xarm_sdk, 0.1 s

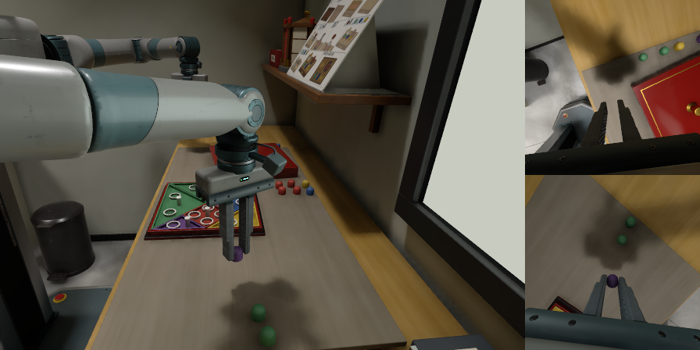R 616 -347 896, 0 -1 -100, -86 -51 1, 24. L 468 403 970, 0 0 -100, 98 -17 0, 22. Base. Camera 597 -801 1247, 12 91 -40, 99 -12 4
right.set_servo_cartesian([615.9, -346.7, 896.1, 179.7, -0.8, -59.5])
right.set_gripper_position(157)
left.set_servo_cartesian([468.2, 403.4, 969.8, 179.9, -0.3, 79.9])
left.set_gripper_position(147)
base.move(0.0, 0.0, 0.0)

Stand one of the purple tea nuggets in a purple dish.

right.set_servo_cartesian([565.5, -281.8, 895.3, 179.4, -0.1, -54.5])
right.set_gripper_position(141)
left.set_servo_cartesian([468.0, 403.3, 970.0, 179.9, -0.3, 79.9])
